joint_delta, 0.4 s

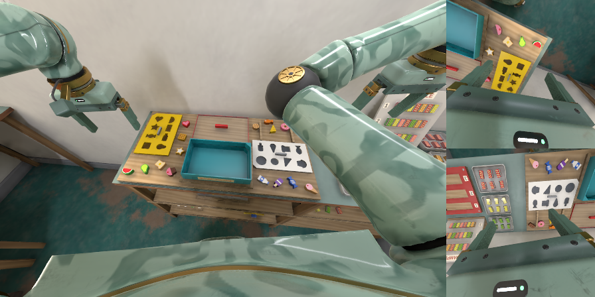R joints 89 -23 65 112 27 149 31, 396 -409 282, 0 0 -100, 0 100 0, 110. L joints 107 59 -95 112 133 -111 89, 442 280 235, 0 -1 -100, 0 100 -1, 110. Torso joints 342. Base. Camera 135 -5 547, 56 -4 -83, -7 -100 0

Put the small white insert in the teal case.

R499500500500500500500500 L487526505470488493449500
